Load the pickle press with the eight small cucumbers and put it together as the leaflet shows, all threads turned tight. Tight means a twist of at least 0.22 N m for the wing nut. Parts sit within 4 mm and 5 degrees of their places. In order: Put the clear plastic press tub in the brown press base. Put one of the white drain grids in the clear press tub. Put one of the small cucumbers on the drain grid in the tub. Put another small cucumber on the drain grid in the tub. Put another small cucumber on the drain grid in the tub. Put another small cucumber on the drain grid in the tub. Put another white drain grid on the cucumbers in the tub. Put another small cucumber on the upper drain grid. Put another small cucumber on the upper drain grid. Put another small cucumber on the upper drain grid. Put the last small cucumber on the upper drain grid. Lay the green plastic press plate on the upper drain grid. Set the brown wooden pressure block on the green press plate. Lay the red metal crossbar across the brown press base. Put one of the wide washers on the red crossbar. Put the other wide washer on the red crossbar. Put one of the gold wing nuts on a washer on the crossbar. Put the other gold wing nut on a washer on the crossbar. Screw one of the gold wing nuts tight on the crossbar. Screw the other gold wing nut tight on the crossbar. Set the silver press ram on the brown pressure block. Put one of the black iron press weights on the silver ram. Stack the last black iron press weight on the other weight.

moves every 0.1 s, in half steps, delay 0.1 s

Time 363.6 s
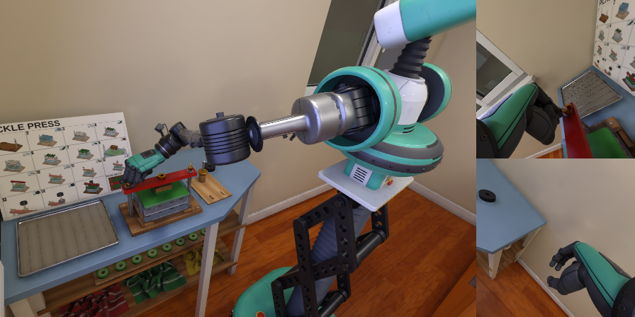C531 R586644548500600500423500564018t515530625i524563625m506563626r490540566l479539560e682559532 L437641415476595480573531561000t521456580i518458623m506456575r490460567l478461560e503567371

L463502516i499495502
L474500533
L492500540i499496501
L512498539i499498501
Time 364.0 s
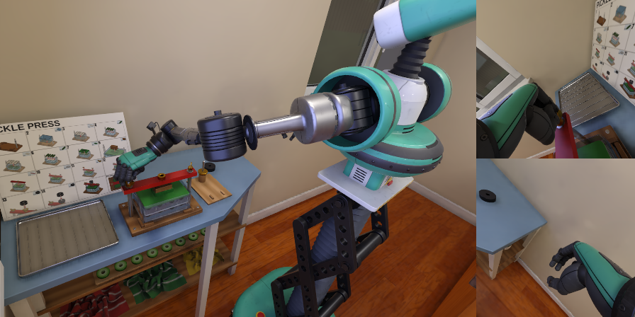C531 R585644548500600500423500564018t515530625i524563625m506563626r490540566l479539560e682559532 L431642418476595480573531561000t521456580i517452625m506456575r490460567l478461560e502568376

L530498528
L539498514
L538498492i501504499
L532500470i501506498
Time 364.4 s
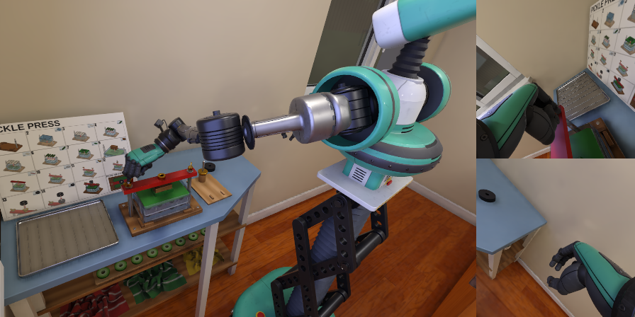C531 R585644548500600500423500564018t515530625i524563625m506563626r490540566l479539560e682559532 L438642423476595481574531560000t521456580i517449626m506456575r490460567l478461560e502569377

L516498457i500502500
L499498454i500502499
L478498463i500501500
L463500478i500499501
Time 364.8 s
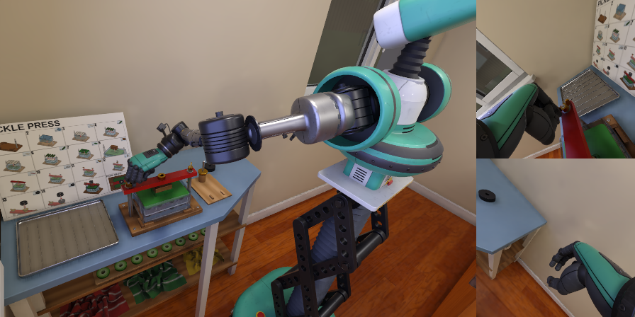C531 R585644548500600500423500564018t515530625i524563625m506563626r490540566l479539560e682559532 L439642416476595481573531561000t521456580i518456623m506456575r490460567l478461560e503567371

L458500496i499498501
L461500514i499496501
L476500531i499496501
L492500542i499496501
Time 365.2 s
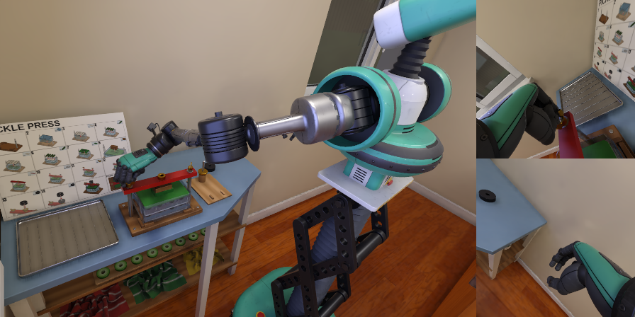C531 R585644548500600500423500564018t515530625i524563625m506563626r490540566l479539560e682559532 L431642417477595480573531561000t521456580i517453624m506456575r490460567l478461560e502569375

L512498539i499496502
L526498531i499495501e497498512
L531498514i499499500
L526498501i500504499
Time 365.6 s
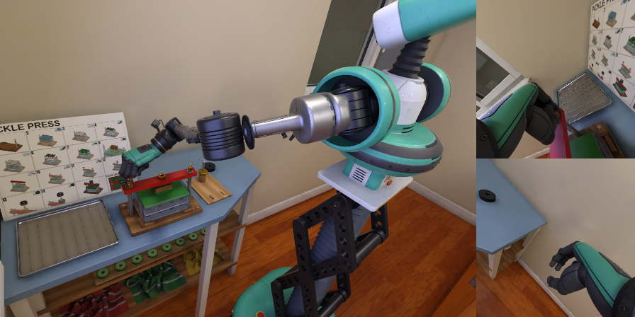C531 R585644548500600500423500564018t515530625i524563625m506563626r490540566l479539560e682559532 L435642423476595480573531561000t521456580i516446626m506456575r490460567l478461560e502569378

L516498495i501505499
Li501505498
Li501506498
hold
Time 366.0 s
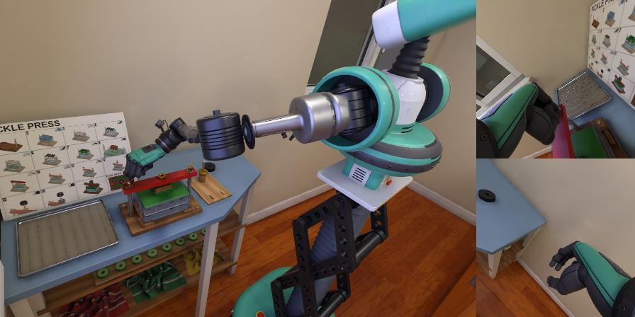C531 R585644548500600500423500564018t515530625i524563625m506563626r490540566l479539560e682559532 L437641423476595480573531560000t521456580i517450625m506456575r490460567l478461560e502569377

Li499500500
Li500501500
L502498498500502500500i500502500
L508498492500516500500i500503499
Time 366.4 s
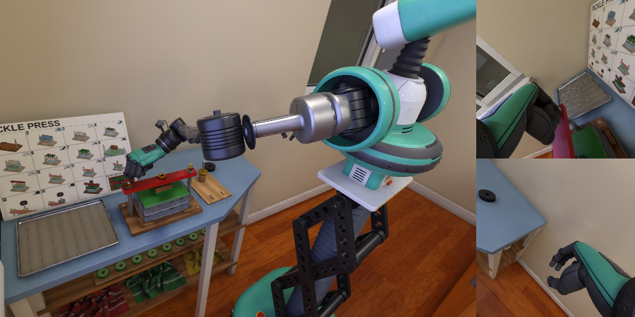C531 R585644548500600500423500564018t515530625i524563625m506563626r490540566l479539560e682559532 L437641423476595480573531560000t521456580i517450625m506456575r490460567l478461560e502569377

L511498483500530500500i501505498
L513498481498538500500i501505498
L513498479498540500500
L511498477500540500500i500502499
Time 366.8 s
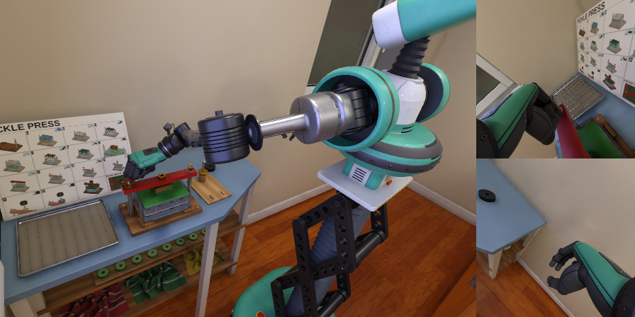C531 R585644548500600500423500564018t515530625i524563625m506563626r490540566l479539560e682559532 L438641421472595486585531542000t521456580i518453624m506456575r490460567l478461560e503566369

L509498475500538500500
L507498474498538500500
L502498470498536500500i499500500
L500498466498532500500
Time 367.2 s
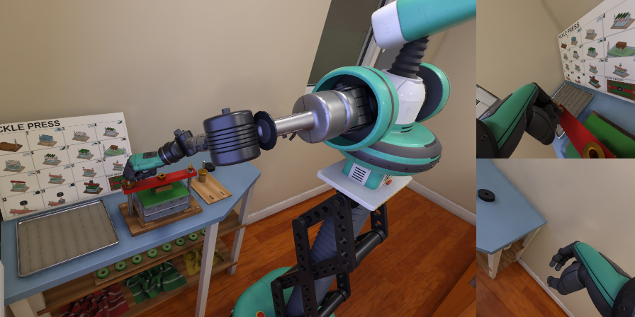C531 R585644549500600500423500564018t515530625i524563625m506563626r490540566l479539560e682559532 L439641420469595497594531513000t521456580i518454624m506456575r490460567l478461560e508559357

L500498464496526500500
L498498466496514500500i499501499
hold
hold
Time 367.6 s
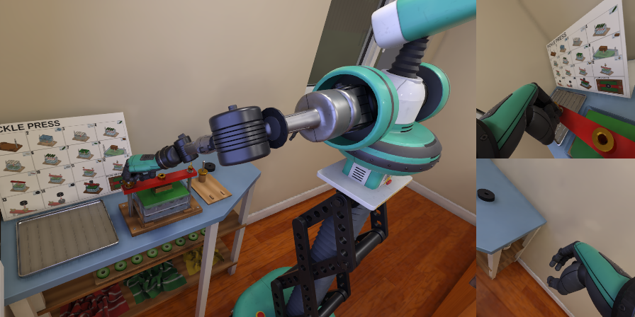C531 R585644549500600499423500564018t515530625i524563625m506563626r490540566l479539560e682559532 L439641419469595501595531499000t521456580i518454623m506456575r490460567l478461560e510556353

Li499500500
Li500505498
Li500502499
L500498470i500503499
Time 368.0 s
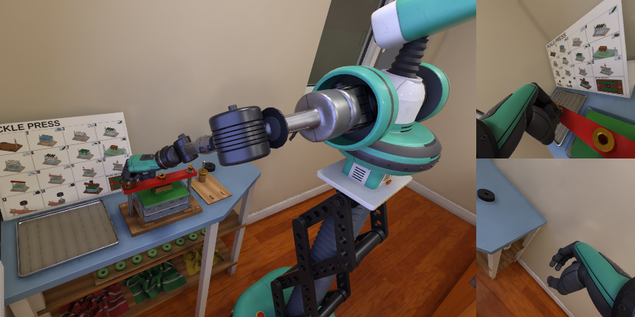C531 R585644549500600499423500564018t515530625i524563625m506563626r490540566l479539560e682559532 L439641419469595501595531499000t521456580i518454623m506456575r490460567l478461560e510556353

L503500478498498500500i500504498
L505500486i500505498
L508496496i501506497
L508490504i501506497
L504472506i501506497
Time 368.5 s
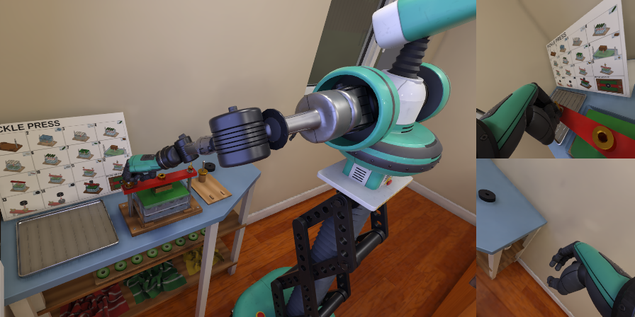C531 R585644548500600500423500564018t515530625i524563625m506563626r490540566l479539560e682559532 L440641419470595500595530500000t521456580i518458622m506456575r490460567l478461560e510556353

L506454508i499497502
L525444525500496500500i498492504
L548444543500490500500i498491504
L569464558500484500500
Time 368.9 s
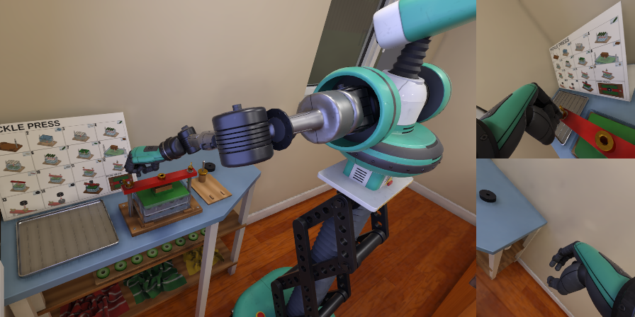C531 R585644548500600500423500564018t515530625i524563625m506563626r490540566l479539560e682559532 L442633422469595500595531501000t521456580i518457622m506456575r490460567l478461560e511554352

L582484568500482500500
L586494573500482500500
L586496571498482500500e470538572
L584498569498480500500e470536582
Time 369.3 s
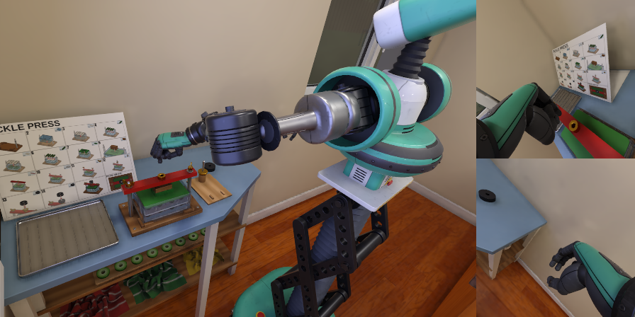C531 R585644548500600500423500564018t515530625i524563625m506563626r490540566l479539560e682559532 L459627435469595497594531512000t521456580i517452624m506456575r490460567l478461560e506560360

L576500566500480500500
L553516545
L525530521
L508524506
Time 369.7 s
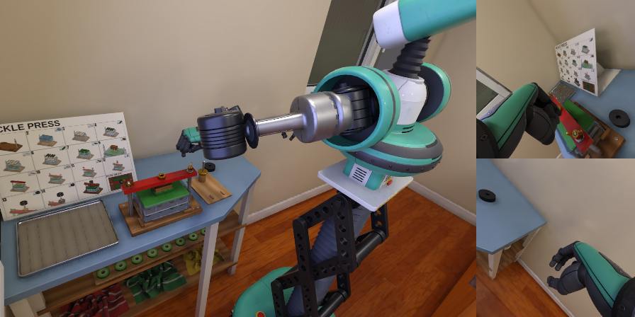C531 R585644548500600500423500564018t515530625i524563625m506563626r490540566l479539560e682559532 L474628448469595492592531524000t521456580i517452624m506456575r490460567l478461560e502567375

hold
hold
hold
hold
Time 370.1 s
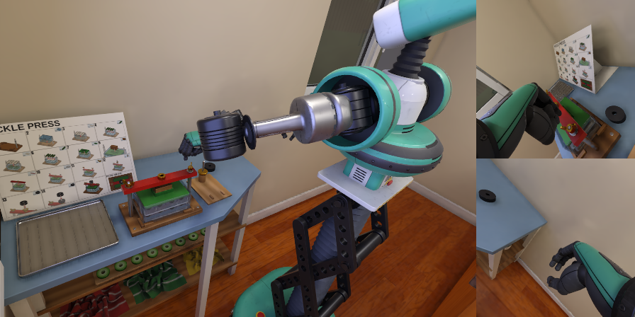C531 R585644548500600500423500564018t515530625i524563625m506563626r490540566l479539560e682559532 L475631448470595492592531524000t521456580i517452624m506456575r490460567l478461560e502569377

hold
L498512504
L498526508
L501536510
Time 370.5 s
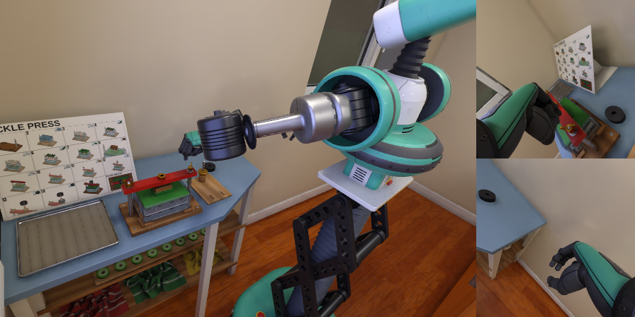C531 R585644548500600500423500564018t515530625i524563625m506563626r490540566l479539560e682559532 L475632449470595492592531524000t521456580i517452624m506456575r490460567l478461560e502569377

L501538510
L500534506
L502526504
L511514511
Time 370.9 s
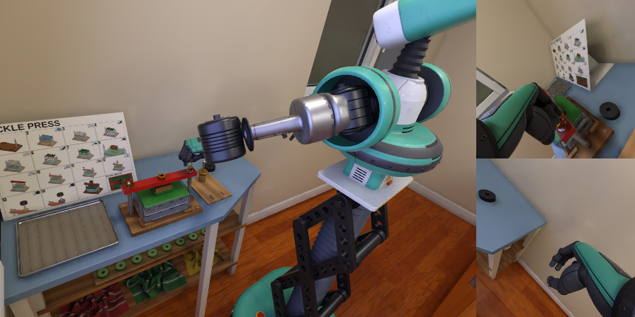C531 R585644548500600500423500564018t515530625i524563625m506563626r490540566l479539560e682559532 L475640451470595492592531524000t521456580i517452624m506456575r490460567l478461560e502573380

L521504523
L531498518
L538498506
L535500486i500499501
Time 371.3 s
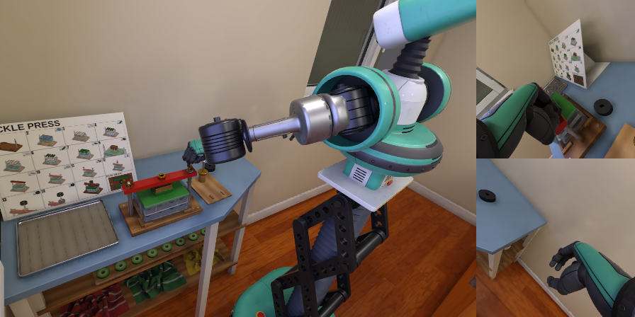C531 R585644548500600500423500564018t515530625i524563625m506563626r490540566l479539560e682559532 L479641454470595492592531524000t521456580i517450625m506456575r490460567l478461560e503575384

L528500470
L512500459i500503499
L494500458i500505498
L474500465i500502499e499478474
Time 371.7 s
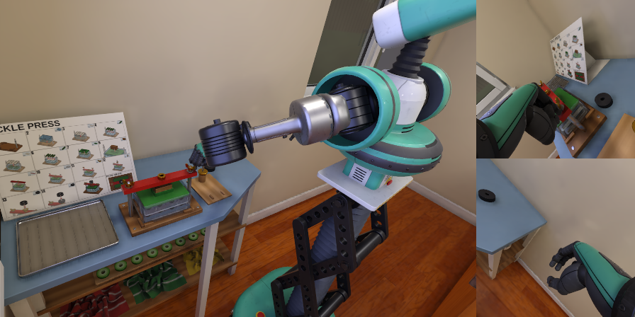C531 R585644548500600500423500564018t515530625i524563625m506563626r490540566l479539560e682559532 L484641449470595493592531523000t521456580i517453624m506456575r490460567l478461560e503574379

L463500480i500501500
L460498500i499496501
L461498516500498500500
L472498532i499494502
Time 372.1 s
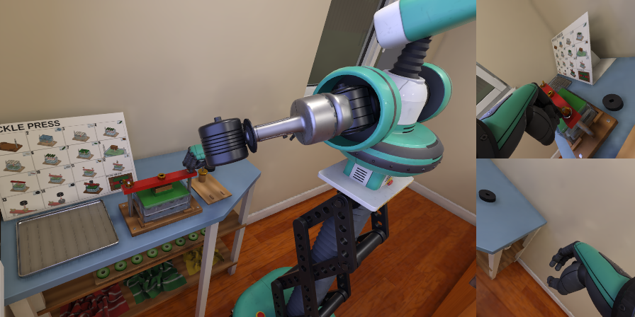C531 R585644548500600500423500564018t515530625i524563625m506563626r490540566l479539560e682559532 L479642445470595492592531523000t521457580i518459622m506456575r490460567l478461560e503572377

L488500541i499496502
L508502544i499495502
L524500535i499497501
L537498516
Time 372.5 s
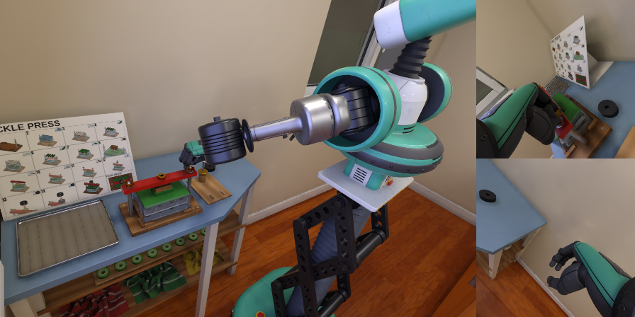C531 R585644548500600500423500564018t515530625i524563625m506563626r490540566l479539560e682559532 L476642452470595492592531524000t521456580i517449626m506456575r490460567l478461560e503574382

L540498498
L533500478
L522500465i501504499
L504500456i501504499
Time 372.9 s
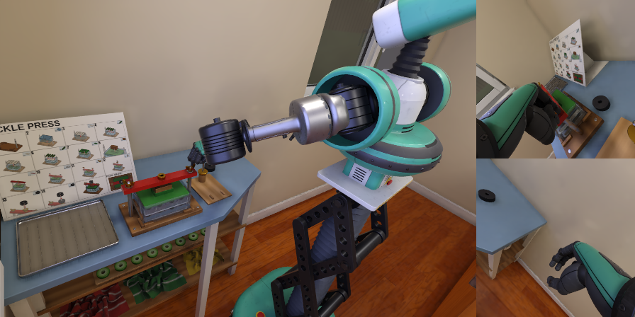C531 R585644548500600500423500564018t515530625i524563625m506563626r490540566l479539560e682559532 L484641452470595493592531524000t521456580i516447626m506456575r490460567l478461560e503576382

L486500459i500504499
L468500470i500504499
L459500486
L458500506e496492504
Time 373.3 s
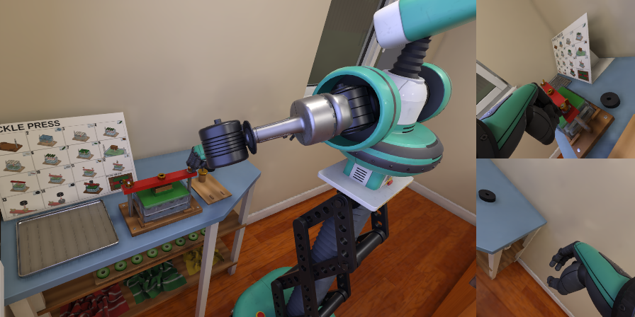C531 R585644548500600500423500564018t515530625i524563625m506563626r490540566l479539560e682559532 L481641445470595493592531524000t521456580i518457623m506456575r490460567l478461560e503573376

L465500522i500499500e493494520
L480500537e494502530
L496500544i500499500e498514536
L516500541i499498501
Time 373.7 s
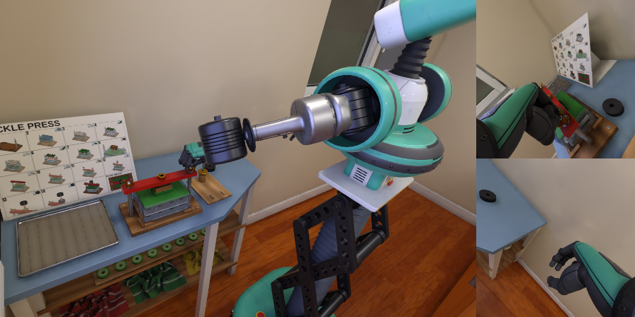C531 R585644548500600500423500564018t515530625i524563625m506563626r490540566l479539560e682559532 L476641448470595492592531524000t521457580i518455623m506456575r490460567l478461560e502572380

L532500528
L540500508i499497501
L539498490
L529498472
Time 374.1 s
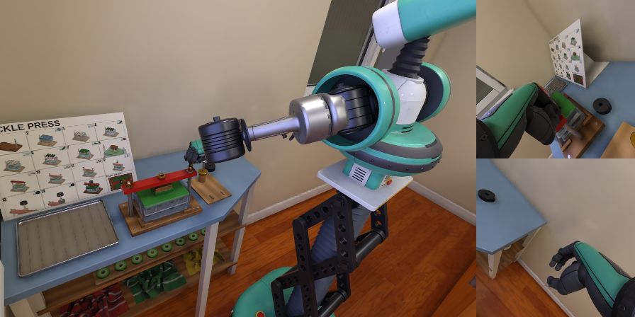C531 R585644548500600500423500564018t515530625i524563625m506563626r490540566l479539560e682559532 L482642454470595492592531524000t521456580i517450625m506456575r490460567l478461560e503576384

L514500461
L494500460
L476500465
L463498480
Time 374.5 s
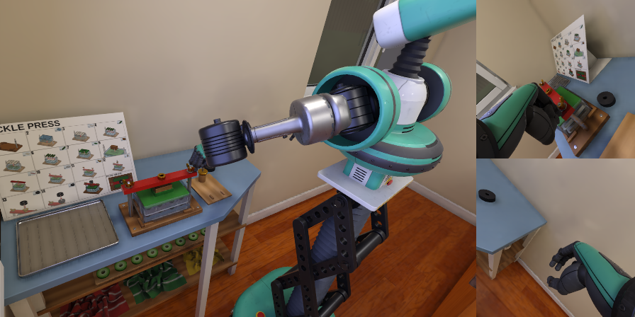C531 R585644548500600500423500564018t515530625i524563625m506563626r490540566l479539560e682559532 L484642448470595492592531524000t521456580i517454624m506456575r490460567l478461560e503574379

L460500496
L463498514
L472500530
L486500541i499496501e494506534
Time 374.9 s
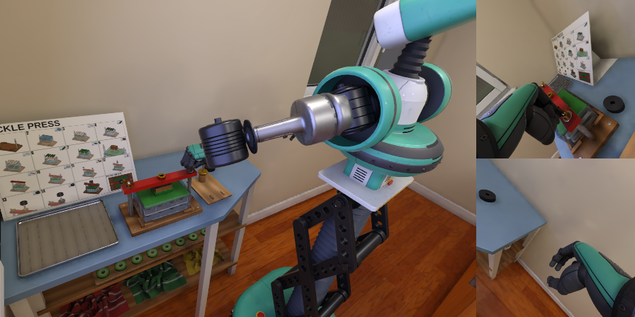C531 R585644548500600500423500564018t515530625i524563625m506563626r490540566l479539560e682559532 L477641446470595492592531524000t521456580i518454624m506456575r490460567l478461560e503573377

L504500542i499497501
L524498533
L537498520
L540500502
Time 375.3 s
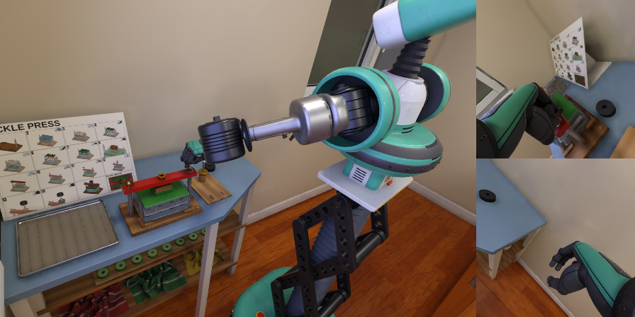C531 R585644548500600500423500564018t515530625i524563625m506563626r490540566l479539560e682559532 L477642453470595492592531524000t521456580i517449626m506456575r490460567l478461560e502575383

L535500482i500502499
L524498467
L508498458i500504499
L488500461i499500500
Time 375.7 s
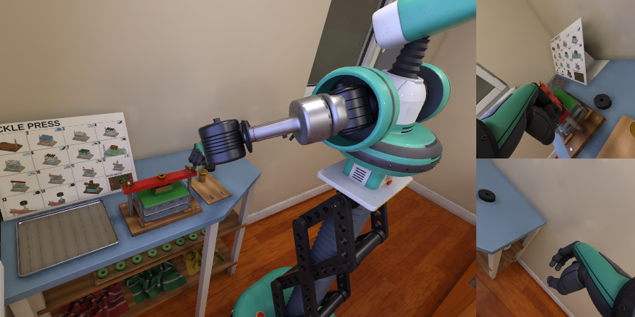C531 R585644548500600500423500564018t515530625i524563625m506563626r490540566l479539560e682559532 L484641451470595493592531524000t521456580i517452625m506456575r490460567l478461560e503575382

L470500470i500498501
L461498488i499497501
L458500504i499495502
L465500524
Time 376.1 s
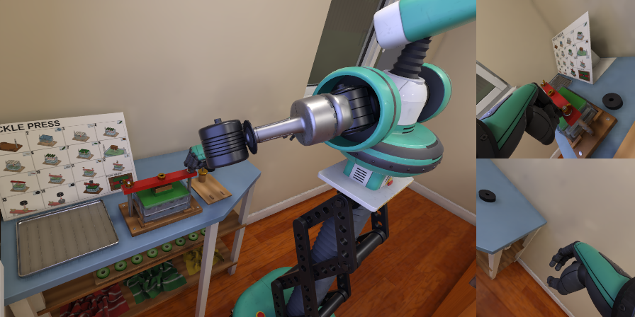C531 R585644548500600500423500564018t515530625i524563625m506563626r490540566l479539560e682559532 L480641445470595492592531524000t521456580i518456623m506456575r490460567l478461560e503573376

L480498537i499494502e494502532
L498498540
L514500537
L523498525
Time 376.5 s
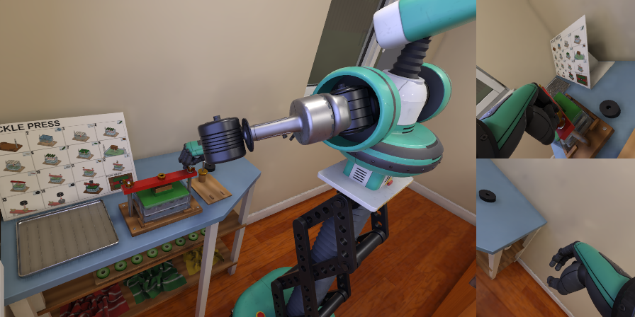C531 R585644548500600500423500564018t515530625i524563625m506563626r490540566l479539560e682559532 L476641451470595492592531524000t521456580i517449626m506456575r490460567l478461560e502573381

L523498511
L514498501
Li500503499
Li500504499
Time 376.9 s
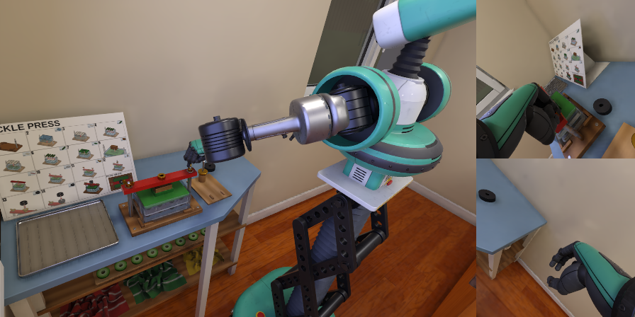C531 R585644548500600500423500564018t515530625i524563625m506563626r490540566l479539560e682559532 L479641454470595492592531524000t521456580i516447626m506456575r490460567l478461560e502575384

hold
L504498498500502500500
L510498495500516500500i501506498
L514498493498532500500i501506498
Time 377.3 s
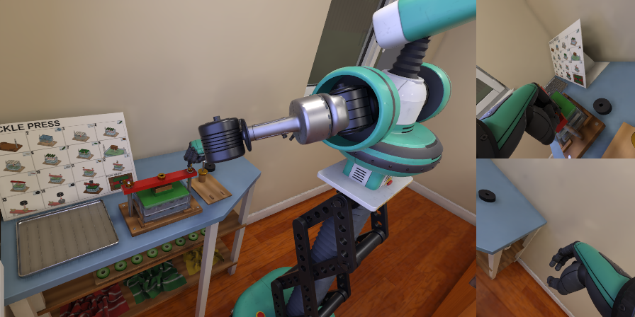C531 R585644548500600500423500564018t515530625i524563625m506563626r490540566l479539560e682559532 L479641454470595493592531524000t521456580i516447626m506456575r490460567l478461560e502575384

L515498489500538500500i501506498
L515498487500538500500
L513498485500540500500
L511498483500540500500
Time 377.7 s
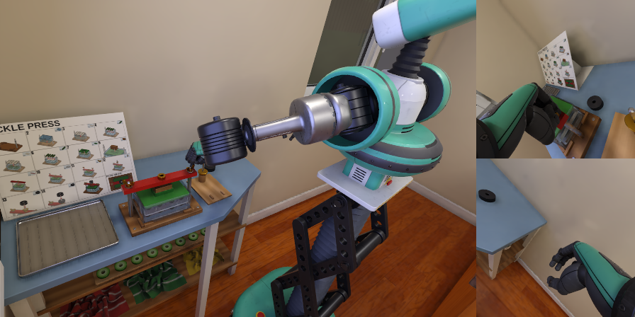C531 R585644548500600500423500564018t515530625i524563625m506563626r490540566l479539560e682559532 L482641453469595500595531500000t521456580i517449626m506456575r490460567l478461560e503571375

L509498479500540500500i501507498
L507498476498538500500
L505498474498534500500i501509497
L503498474498528500500i501511496
